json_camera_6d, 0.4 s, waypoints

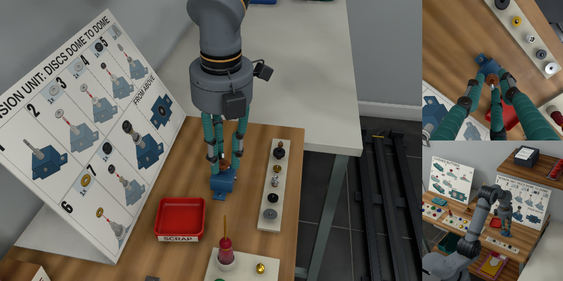R 23 37 689, 4 77 63, 97 12 -20, 31. Camera 529, -4 -77 -63
{"arm": {"position": [0.023, 0.037, 0.689], "rotation": [0.232, -0.624, 0.746, 0.972, 0.119, -0.203], "gripper": 0.031}}

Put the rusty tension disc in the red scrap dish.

{"arm": {"position": [0.023, 0.037, 0.689], "rotation": [0.232, -0.624, 0.746, 0.972, 0.119, -0.203], "gripper": 0.017}}
